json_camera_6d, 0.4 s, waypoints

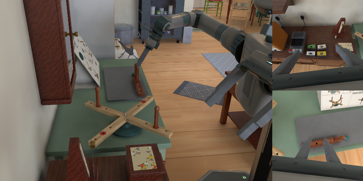R 20 -164 1527, -47 75 47, 17 -45 88, 42. L 212 60 624, -67 72 18, -27 -46 84, 128. Base. Camera 743, 1 -89 -46
{"right": {"position": [0.020, -0.164, 1.527], "rotation": [-0.869, -0.487, -0.082, 0.167, -0.446, 0.880], "gripper": 0.042}, "left": {"position": [0.212, 0.060, 0.624], "rotation": [-0.691, -0.514, -0.507, -0.274, -0.463, 0.843], "gripper": 0.128}, "base": [0.000, 0.000, 0.000]}

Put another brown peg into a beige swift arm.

{"right": {"position": [0.009, -0.174, 1.594], "rotation": [-0.856, -0.515, -0.045, 0.222, -0.446, 0.867], "gripper": 0.042}, "left": {"position": [0.212, 0.060, 0.624], "rotation": [-0.691, -0.515, -0.507, -0.275, -0.462, 0.843], "gripper": 0.128}, "base": [0.000, 0.000, 0.000]}
